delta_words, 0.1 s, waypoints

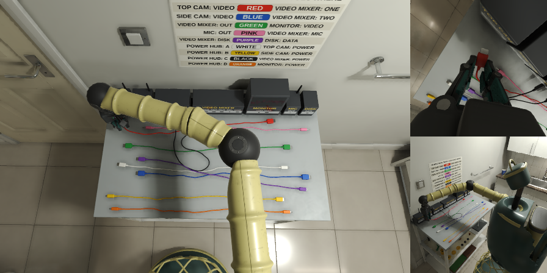R -339 1030 422, 0 100 1, 91 0 41, 20. Base. Camera 1119, 0 94 33, 100 0 0

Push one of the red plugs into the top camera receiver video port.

R left 7 down 14 near 4 cw 16 close 20 B500500500
